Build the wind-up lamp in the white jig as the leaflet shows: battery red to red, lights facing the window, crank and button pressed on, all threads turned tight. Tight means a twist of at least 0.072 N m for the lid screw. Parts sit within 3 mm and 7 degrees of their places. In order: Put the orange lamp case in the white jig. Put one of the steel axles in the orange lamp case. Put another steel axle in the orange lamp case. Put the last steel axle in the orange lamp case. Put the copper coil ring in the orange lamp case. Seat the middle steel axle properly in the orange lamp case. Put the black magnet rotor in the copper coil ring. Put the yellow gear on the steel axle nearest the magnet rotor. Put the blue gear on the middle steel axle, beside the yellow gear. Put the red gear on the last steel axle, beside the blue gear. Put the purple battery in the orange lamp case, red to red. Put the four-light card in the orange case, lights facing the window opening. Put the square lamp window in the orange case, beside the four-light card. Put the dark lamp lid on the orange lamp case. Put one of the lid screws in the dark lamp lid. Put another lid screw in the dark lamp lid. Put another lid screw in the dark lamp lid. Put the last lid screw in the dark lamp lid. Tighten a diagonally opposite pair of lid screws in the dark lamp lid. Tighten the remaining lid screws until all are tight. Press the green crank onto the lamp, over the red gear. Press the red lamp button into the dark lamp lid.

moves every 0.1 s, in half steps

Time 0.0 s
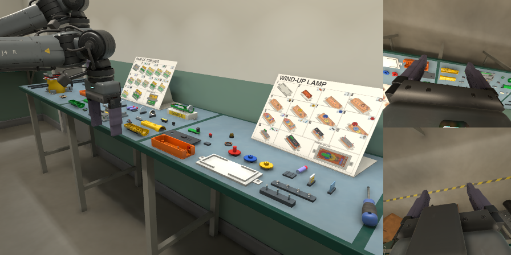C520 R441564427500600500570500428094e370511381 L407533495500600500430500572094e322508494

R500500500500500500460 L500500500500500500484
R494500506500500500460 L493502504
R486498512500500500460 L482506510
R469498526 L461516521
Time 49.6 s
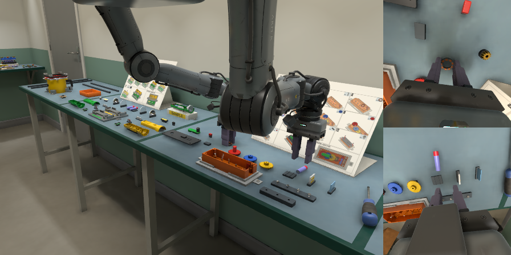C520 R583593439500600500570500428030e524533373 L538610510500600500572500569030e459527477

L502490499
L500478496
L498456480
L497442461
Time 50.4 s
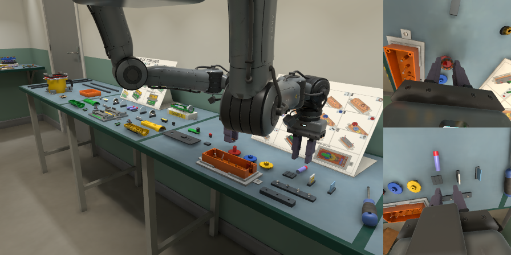C520 R583593439500600500570500428030e524533373 L537597488500600500572500569030e452531466

L495494403
L495496403
L495498403
L496500404
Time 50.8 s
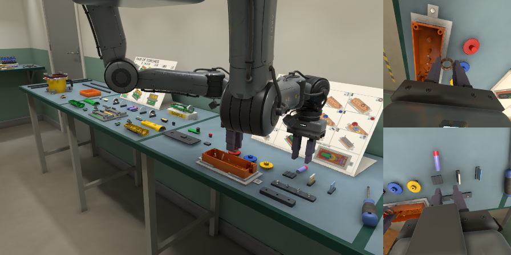C520 R583593439500600500570500428030e524533373 L536597466500600500572500569030e447532460

L496502413
L496504425
L497506449
L498508471
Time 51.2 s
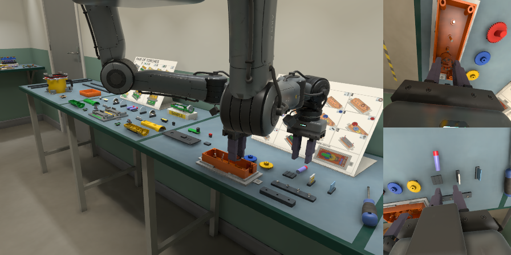C520 R583593439500600500570500428030e524533373 L535598452500600500572500569030e446532458

R501500502 L501522488
L500536496
L500532500
L501522502
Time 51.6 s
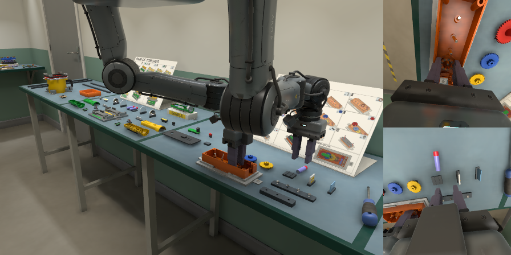C520 R583593439500600500570500428030e524533373 L535604451500600500572500569030e447532459

L501512502
hold
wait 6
L499502503
L499504503
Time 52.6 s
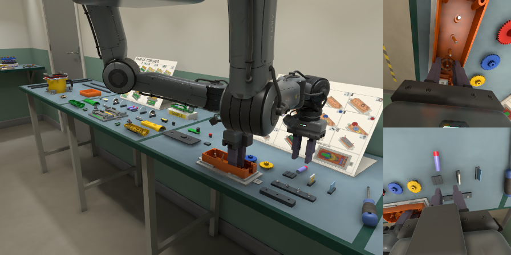C520 R583593439500600500570500428030e524533374 L535605451500600500572500569030e447532459

L501504502
L500504500
L500504500
L500506500
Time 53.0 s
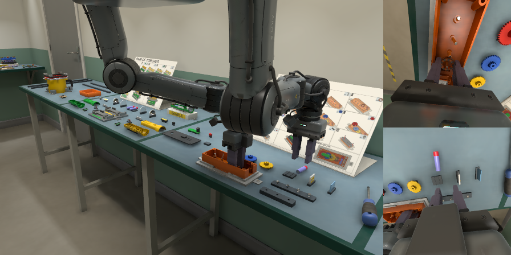C520 R583593439500600500570500428030e524533374 L535606451500600500572500569030e447532460

L500504500
L500502500
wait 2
L500502500500498500510
L500502500500498500505
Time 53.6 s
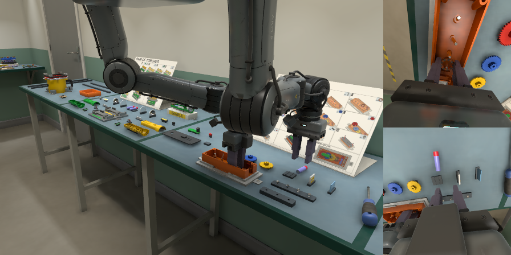C520 R583593439500600500570500428030e524533373 L535607451500600500572500569030e448532460

L499502498500500500500
hold
hold
hold
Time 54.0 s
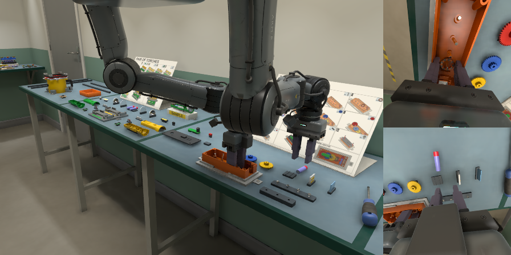C520 R583593439500600500570500428030e524533374 L535607451500600500572500570036e447532460

hold
hold
L501488502
L501474502
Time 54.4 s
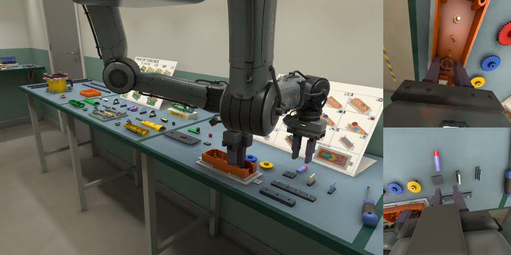C520 R583593439500600500570500428030e524533373 L535605451500600500572500570035e447532460

L500462500
L496454502500504500500
L489458513500518500500
L478470526500538500491
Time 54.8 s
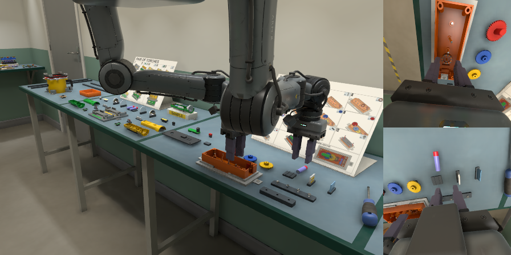C520 R583593439500600500570500428030e524533374 L533596453500600500579500562035e444533458

L465484540500558500500
L457492546500570500500
L464498535500564500500
L479502520501548502500
